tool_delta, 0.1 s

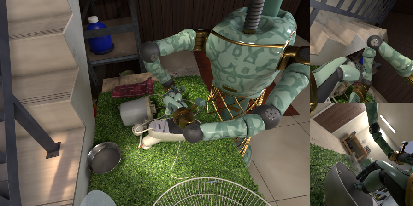R 64 639 509, 6 86 -50, 41 -48 -78, 6, tips 13 31 104, 18 50 105, 4 50 105. L 36 453 514, 34 13 93, 94 6 -35, 0, tips 30 -56 88, 16 -32 55, 4 -32 52. Camera 740, -7 71 71, 100 10 0

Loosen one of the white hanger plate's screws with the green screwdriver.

R499497506501500500521t499479503i500499500m500500500 L499501501497500500500t498495497i500498494m500498495
